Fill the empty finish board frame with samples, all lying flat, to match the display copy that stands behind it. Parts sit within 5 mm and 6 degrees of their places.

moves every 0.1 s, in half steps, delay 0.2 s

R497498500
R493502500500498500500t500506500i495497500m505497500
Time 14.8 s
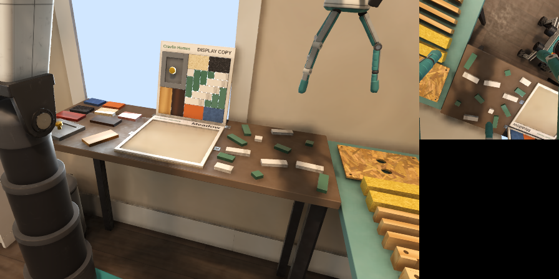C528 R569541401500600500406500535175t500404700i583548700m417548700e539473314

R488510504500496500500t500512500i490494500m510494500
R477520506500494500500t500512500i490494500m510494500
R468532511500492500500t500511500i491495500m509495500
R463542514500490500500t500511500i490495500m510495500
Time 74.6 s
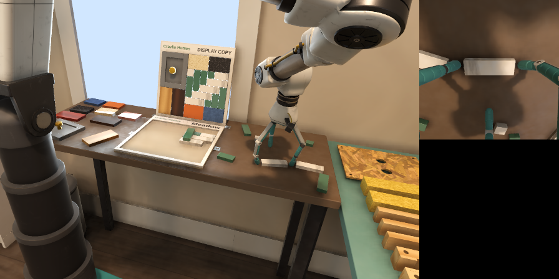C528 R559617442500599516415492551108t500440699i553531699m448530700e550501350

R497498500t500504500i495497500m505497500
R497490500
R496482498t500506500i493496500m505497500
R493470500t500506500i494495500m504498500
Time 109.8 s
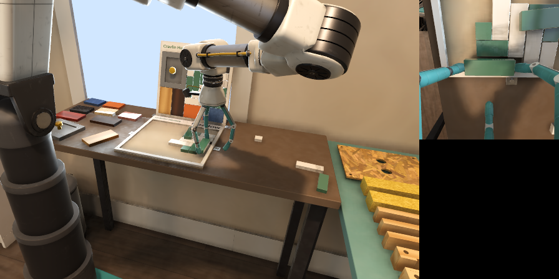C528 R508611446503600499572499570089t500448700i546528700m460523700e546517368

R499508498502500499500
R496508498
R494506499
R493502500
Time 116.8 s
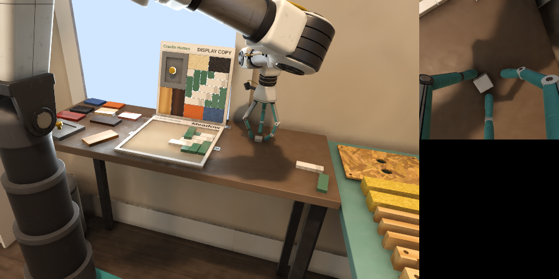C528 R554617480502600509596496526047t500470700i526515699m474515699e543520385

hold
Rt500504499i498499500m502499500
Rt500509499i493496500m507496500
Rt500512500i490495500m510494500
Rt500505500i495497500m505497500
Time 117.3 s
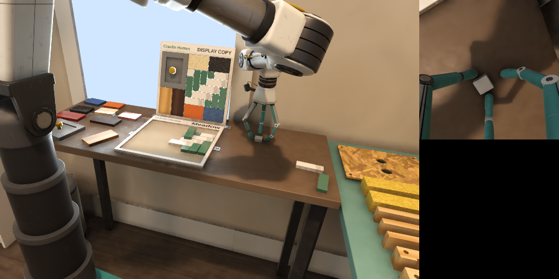C528 R554617480502600509596496526044t500472699i525514699m475514699e542520385

Rt500503499i495498499m504497499
hold
R497496500t500505499i496498499m506496498
R496488498
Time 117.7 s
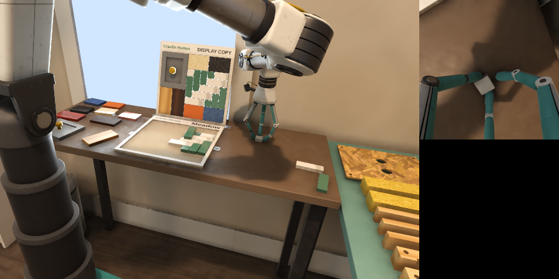C528 R554617480502600509596496526029t500479699i516510699m481511699e542520385

R496480498m505495499
R494470499m504494499
R486464500
R467464502
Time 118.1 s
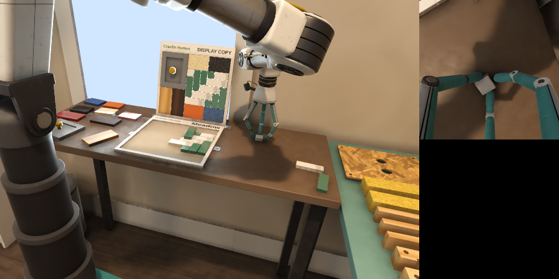C528 R554616480502600509596496526025t500480699i514508698m482512699e543519385

R447470501
R419482504
R396490506500502500500e496506508
R380496507
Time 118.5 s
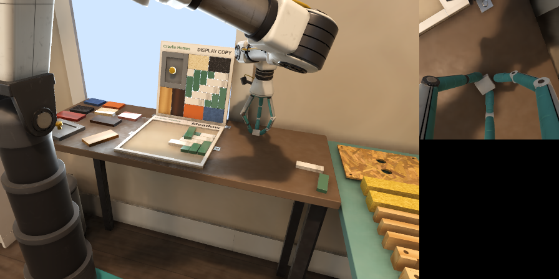C528 R547610480502600509596495526025t500480699i513508698m482512700e543518384

R373496508
R370498507
R368498508
R368498508
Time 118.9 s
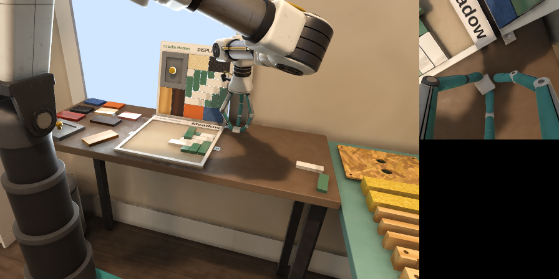C528 R526610482502600509597495525025t500480699i514508698m482512700e541522387

R368498508m503493498e472528540
R370498507e470526544
R370496507500502500500e464528546
R374496506e461530545
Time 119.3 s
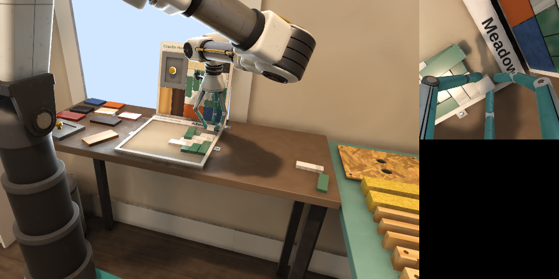C528 R503610484502600509597495525026t500480699i514508698m482511700e536527395

R381498506e458530545
R397498505e462526540
R417498505e467520533
R440502501
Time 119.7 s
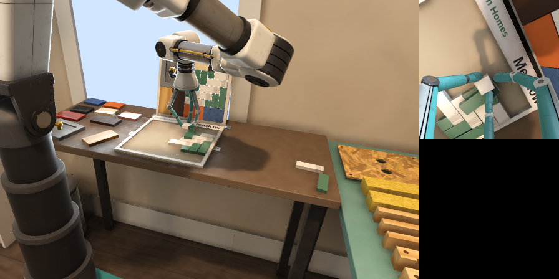C528 R481610485503600509597495525026t500480699i514508698m481511699e528533404

R461504501
R478504501
hold
R496498498
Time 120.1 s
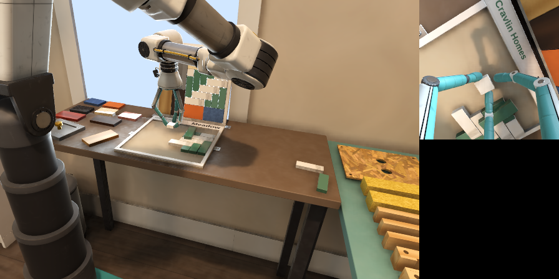C528 R470611486503600509597495525026t500480699i514508698m481511699e524535407

hold
hold
R497502500500496500500m505495498
R497504502500494500500
R497506502500494500500
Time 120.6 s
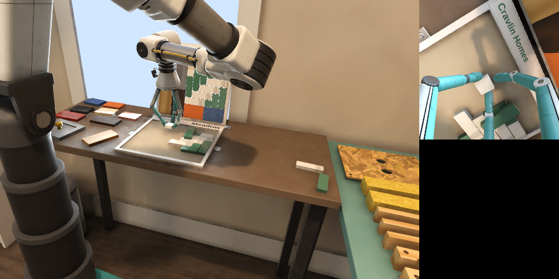C528 R470611486502600509597496525026t500480699i514508698m481511699e524535407

R497506500
R499512498
R498518497
R497518500
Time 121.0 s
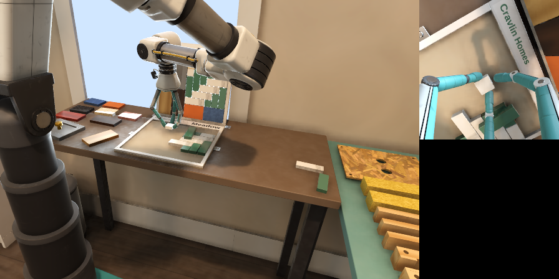C528 R470612486502600509596496528026t500480699i514508698m481511699e524536407

R497514500t500503499m503496499
R497508500t500501500m501499500
Rt500499500m499500500
Rt500499500i501501500m499501500
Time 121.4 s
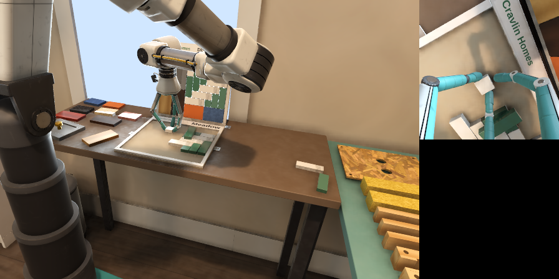C528 R470616486502600509596496528026t500480699i514508698m481511699e523537407

Rt500498500i502501500m498501500
Rt500497500i503502500m498501500
Ri503502500m497501500
hold
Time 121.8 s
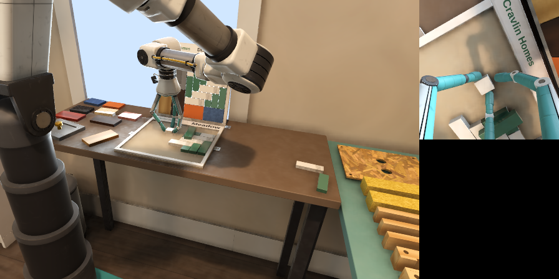C528 R470616486502600509596496528030t500477699i515509698m480513700e523537407

R497496500500500497500m497501500
R496494501499502491500
R493492500497504485500i502501500m499500500
R493492500495506479500i503501501m502499500
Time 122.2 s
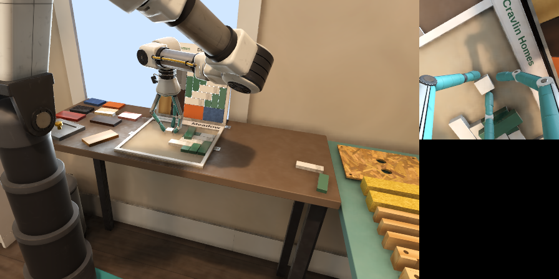C528 R470616486504600509596494527035t500476699i517511698m476514700e522537408

R493492500495506476500i503501501
R492490503492504469500t500499500i503501501
R493490505489502464500e453494561
R501492504492500471500
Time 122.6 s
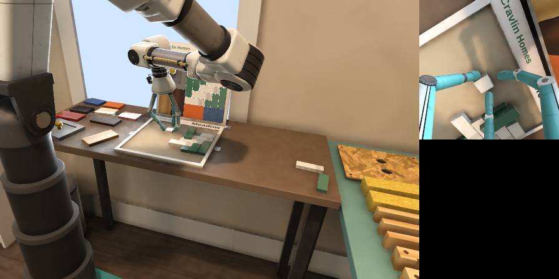C528 R470615486518598505595481525036t500475699i520512699m478513699e517538414

R512496499
R521498492
R525498490
R519500492
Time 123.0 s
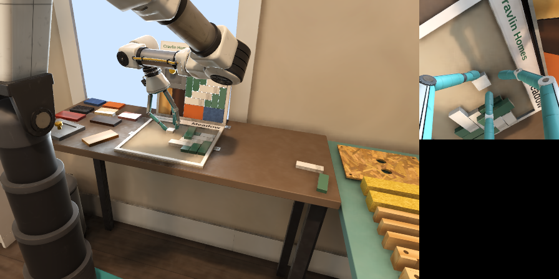C528 R472614486530595501592470526037t500475700i521512699m478513699e513537419

R514498495
hold
hold
hold
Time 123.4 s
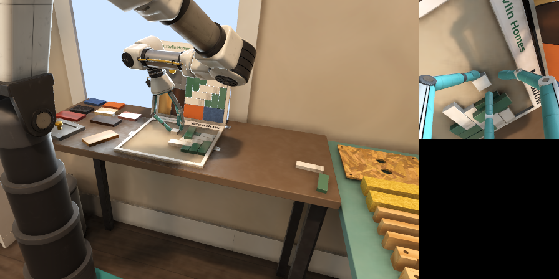C528 R476614485530595501592471526037t500475700i521512699m478513699e515536417

hold
hold
R497500500
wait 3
R494490499
